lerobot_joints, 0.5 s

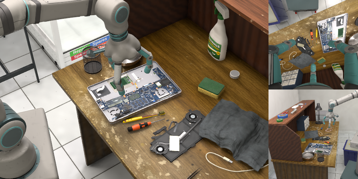R joints -27 -12 14 108 -4 62 -29, 460 134 291, 13 0 -99, 53 84 7, 121, tips 0 -76 179, 58 34 179, -58 34 179. Camera 193 -957 1361, 18 68 -71, 96 -28 -3
{"j1.pos": -27.4, "j2.pos": -12.0, "j3.pos": 14.5, "j4.pos": 108.4, "j5.pos": -3.6, "j6.pos": 62.4, "j7.pos": -28.6, "grip.pos": 66, "thumb_x.pos": 0.0, "thumb_y.pos": -76.5, "thumb_z.pos": 178.8, "index_x.pos": 58.2, "index_y.pos": 33.6, "index_z.pos": 178.8, "middle_x.pos": -58.3, "middle_y.pos": 33.6, "middle_z.pos": 178.8}

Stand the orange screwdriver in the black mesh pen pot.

{"j1.pos": -28.4, "j2.pos": -16.5, "j3.pos": 17.5, "j4.pos": 115.2, "j5.pos": -6.7, "j6.pos": 52.6, "j7.pos": -4.1, "grip.pos": 43, "thumb_x.pos": 0.0, "thumb_y.pos": -55.6, "thumb_z.pos": 178.8, "index_x.pos": 39.1, "index_y.pos": 22.2, "index_z.pos": 178.9, "middle_x.pos": -39.1, "middle_y.pos": 22.2, "middle_z.pos": 178.9}
